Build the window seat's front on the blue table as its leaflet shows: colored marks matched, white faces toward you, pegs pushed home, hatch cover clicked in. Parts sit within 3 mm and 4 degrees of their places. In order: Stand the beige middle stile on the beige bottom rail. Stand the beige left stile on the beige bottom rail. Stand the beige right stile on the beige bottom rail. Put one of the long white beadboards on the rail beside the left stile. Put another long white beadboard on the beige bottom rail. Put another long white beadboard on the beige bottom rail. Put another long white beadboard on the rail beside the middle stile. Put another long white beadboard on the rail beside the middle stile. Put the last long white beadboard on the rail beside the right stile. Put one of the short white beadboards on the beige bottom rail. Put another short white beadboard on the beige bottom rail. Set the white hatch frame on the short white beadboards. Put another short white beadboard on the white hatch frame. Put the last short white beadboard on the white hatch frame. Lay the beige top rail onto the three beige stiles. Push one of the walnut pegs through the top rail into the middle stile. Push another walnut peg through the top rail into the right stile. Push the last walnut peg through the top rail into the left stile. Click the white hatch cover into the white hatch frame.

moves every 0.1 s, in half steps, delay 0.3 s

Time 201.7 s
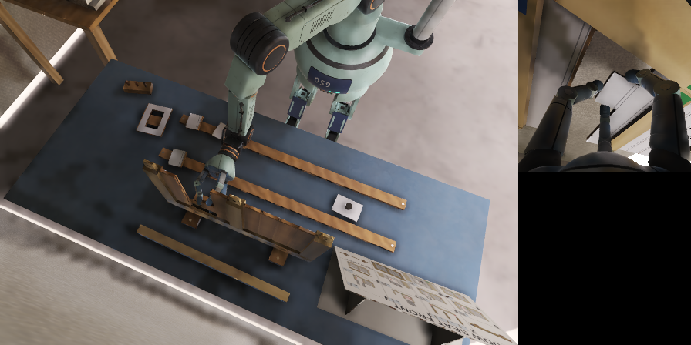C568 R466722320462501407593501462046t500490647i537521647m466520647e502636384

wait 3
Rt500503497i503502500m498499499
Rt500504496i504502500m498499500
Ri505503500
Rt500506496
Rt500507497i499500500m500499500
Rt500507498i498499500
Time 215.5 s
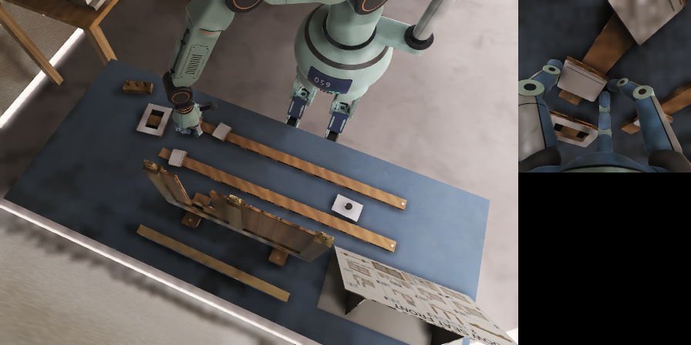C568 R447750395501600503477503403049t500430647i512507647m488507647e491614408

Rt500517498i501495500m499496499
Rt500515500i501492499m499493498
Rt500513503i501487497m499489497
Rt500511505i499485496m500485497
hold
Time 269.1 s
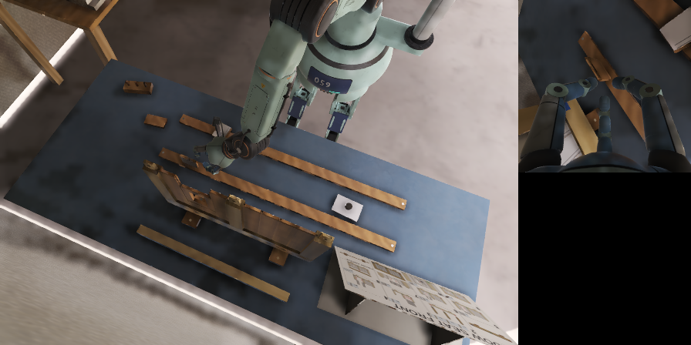C568 R462733360440577520579561501028t500479647i519511647m481511646e522605376

R509508495551458495500
R507508495553458497500
R509510493555460495500
R509510493555462495500
R502512498551464495500
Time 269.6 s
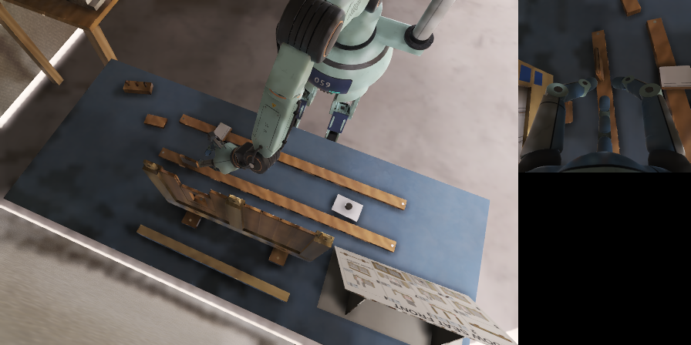C568 R464735359432568527567544559028t500479647i519511647m481511646e526612370

R496514502545470496500
R483518506528482499500
R477520510
R483512508
hold
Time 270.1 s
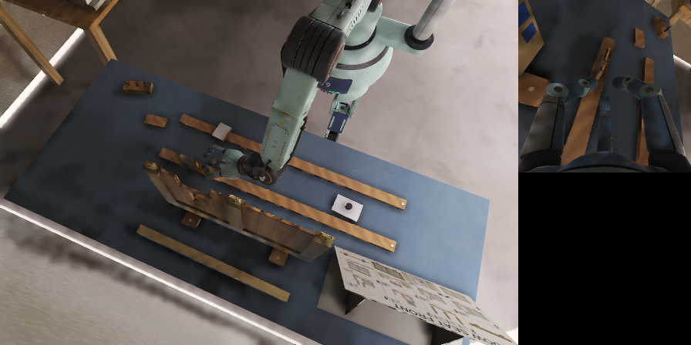C568 R464737358424556533541504591028t500479647i519511647m481511646e529622366

R500500500500500500500
hold
hold
R486506503500502498500
R469512505
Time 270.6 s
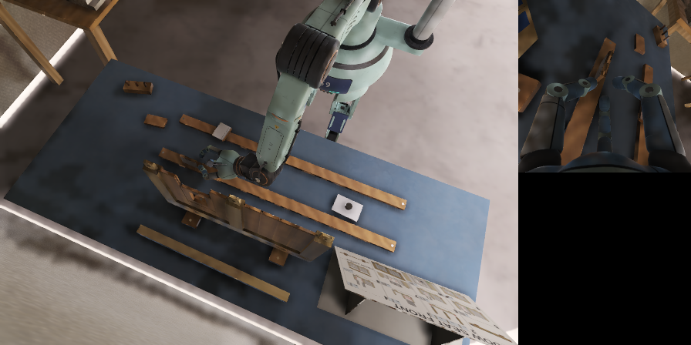C568 R461740360423554533539499592028t500479647i519511647m481511646e526625366

R465518509500502500500
R469518511
R477516512
R483512508
R490506503
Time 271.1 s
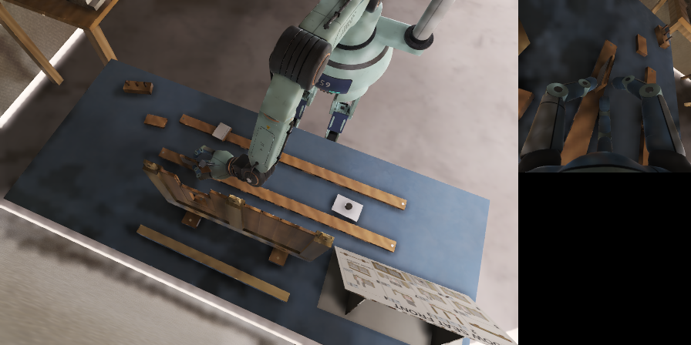C568 R455743361424555535540499591028t500479647i519511647m481511646e523628367

hold
hold
Rt500505500i495497500m503498501
hold
Rt500505500m504497500
Rt500505500i495497500m505497500
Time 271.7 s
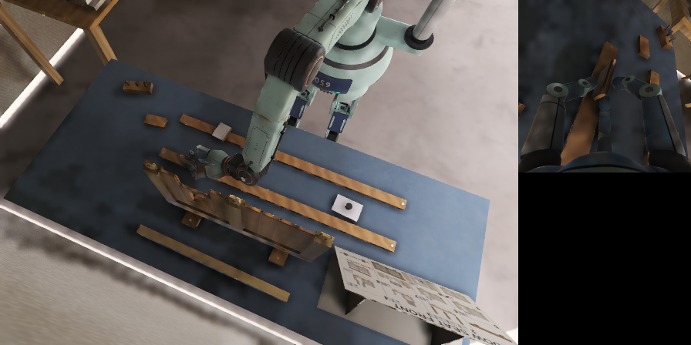C568 R452745362424554534540499592027t500479647i519511647m481511646e520631369

Rt500505500i495497500m505497500
Rt500506500i495497500m505497500
Rt500500499i500500499m505496499
Rm506496499
Rm506496499
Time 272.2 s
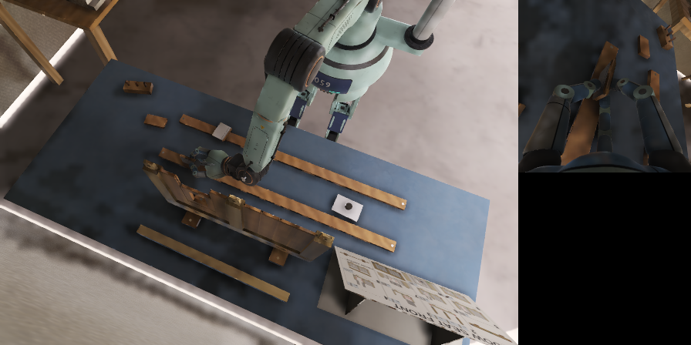C568 R452745362423554534540499592014t500485647i512507648m487508647e520631369

Rt500505498i496497498m503498498
Rt500511496i490493495m507495495
Rt500515493i485490491m511491491
Rt500515492i486490491m512489490
Ri490491493
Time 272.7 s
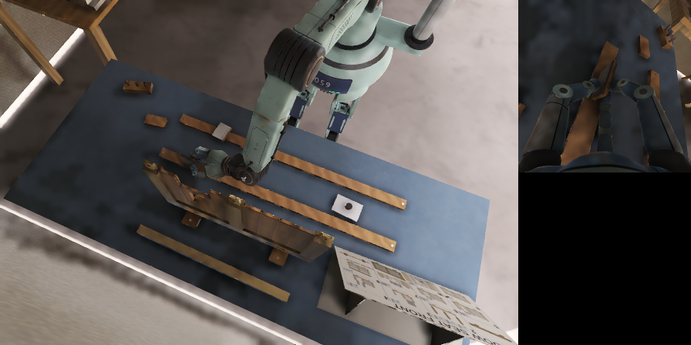C568 R452745362423555534540499592010t500485647i511507646m492506647e520631369

Rt500514493i491491494m510489492
Ri491490494
hold
R500496500m509488492
R500478500498500500500
R502454498494504501500i488491492m512491491
R509438489481518508500
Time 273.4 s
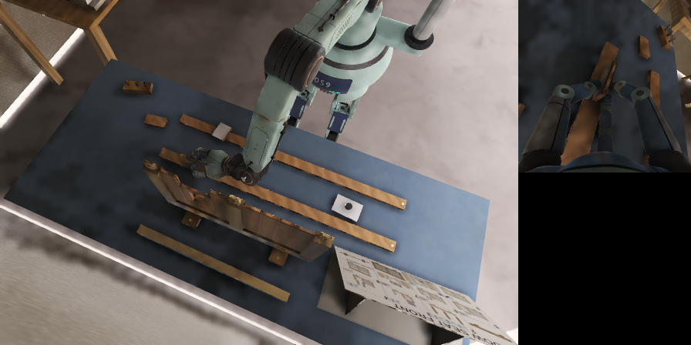C568 R452745362423554534540499592005t500486647i506506645m494506645e520631369

R514432479466532517500
R517436474458538522500
R517436472453542523500
R517438474453542523500
R517438474453542523500
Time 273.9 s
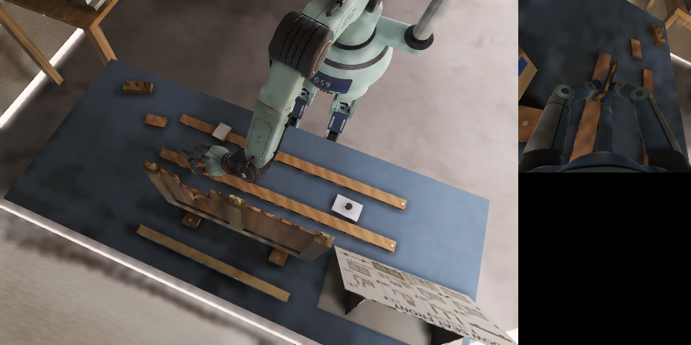C568 R454733360424555536551515585005t500486647i506506645m494506645e523620369

R517440474453542523500
R517440474454542521500
R517440474454542521500
R517442474454542521500
R517442474454542519500
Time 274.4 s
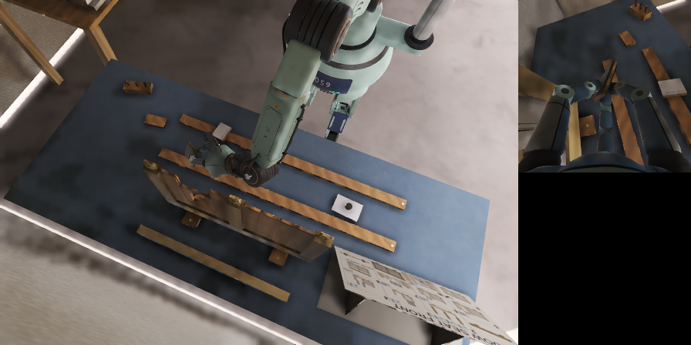C568 R459715353427556540568559543005t500486647i506506645m494506645e529609370

R517442474454542519500
R515442475454544519500
R515442475454544517500
R515442475454544517500
R517442476454544517500
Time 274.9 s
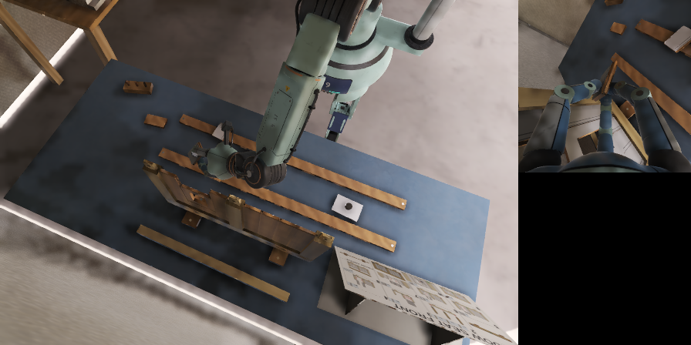C568 R464699345432560542560578484005t500486647i506506645m494506645e534599372

R517442476454544516500
R517442476456544514500
R515442475454546514500
R515442475454548514500
R515440475457548512500
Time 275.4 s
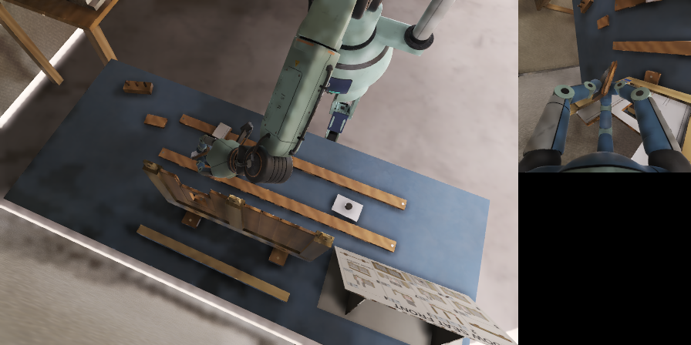C568 R468683339439568540528566431005t500486647i506506645m494506645e538590377

R515440473457548510500
R513442469457548508500
R508446463459546506500
R494458443469534505500
R479478430484520502500
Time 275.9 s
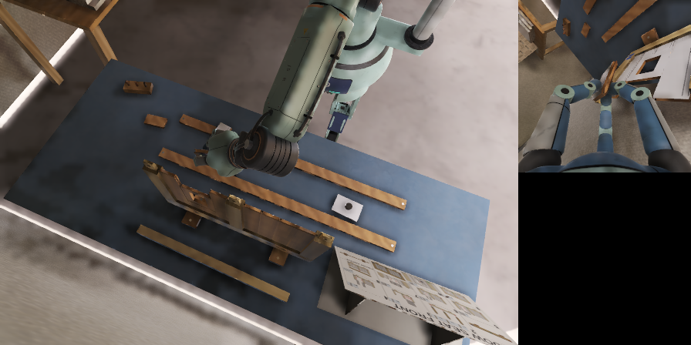C568 R473667331448578535483530406005t500486647i506506645m494506645e541583381

R478510439494508501500
R482532458
R490536479
R497532494
R500518500
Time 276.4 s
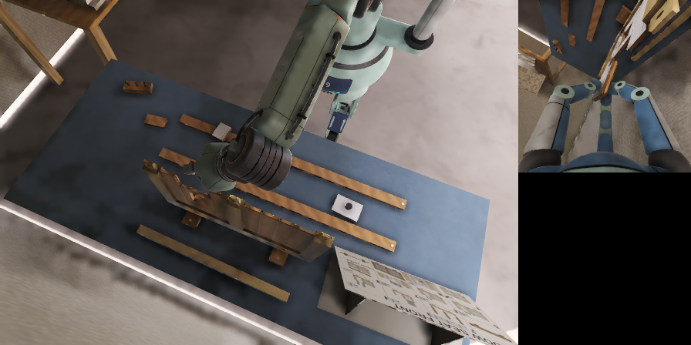C568 R471659316454584529457508410005t500486647i506506645m494506645e538592375

R500506500
hold
hold
R497504506498500498500
R497506508497502494500
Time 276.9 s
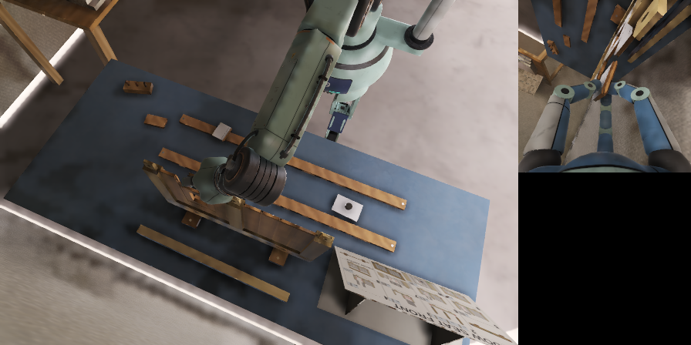C568 R470666314453583529458507410005t500486647i506506645m494506645e537597372

R497504506
hold
hold
hold
hold
